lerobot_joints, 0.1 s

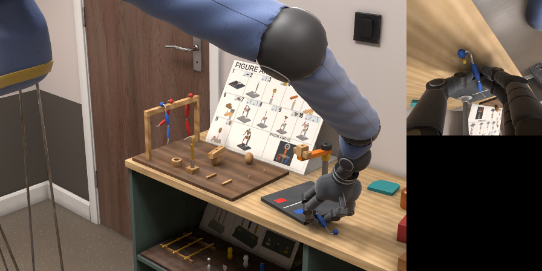R joints 19 73 -54 83 -35 12 -35, 625 -625 27, 33 40 -85, -59 79 14, 17, tips 0 -14 177, 15 24 179, -15 27 178. Torso joints 920. Base. Camera -770 -1289 825, 75 56 -35, 60 -80 -1
{"j1.pos": 19.3, "j2.pos": 72.8, "j3.pos": -53.6, "j4.pos": 83.4, "j5.pos": -35.2, "j6.pos": 11.7, "j7.pos": -34.7, "grip.pos": 11, "thumb_x.pos": 0.0, "thumb_y.pos": -13.8, "thumb_z.pos": 176.8, "index_x.pos": 15.2, "index_y.pos": 24.2, "index_z.pos": 179.0, "middle_x.pos": -15.2, "middle_y.pos": 26.9, "middle_z.pos": 178.0, "t1.pos": 920.1, "forward.pos": 0.0, "left.pos": 0.0, "turn_left.pos": 0.0}

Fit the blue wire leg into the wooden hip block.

{"j1.pos": 21.9, "j2.pos": 71.4, "j3.pos": -54.1, "j4.pos": 80.4, "j5.pos": -40.4, "j6.pos": 14.0, "j7.pos": -34.6, "grip.pos": 11, "thumb_x.pos": 0.0, "thumb_y.pos": -14.4, "thumb_z.pos": 176.8, "index_x.pos": 15.2, "index_y.pos": 22.6, "index_z.pos": 179.0, "middle_x.pos": -15.2, "middle_y.pos": 27.1, "middle_z.pos": 177.9, "t1.pos": 920.0, "forward.pos": 0.0, "left.pos": 0.0, "turn_left.pos": 0.0}
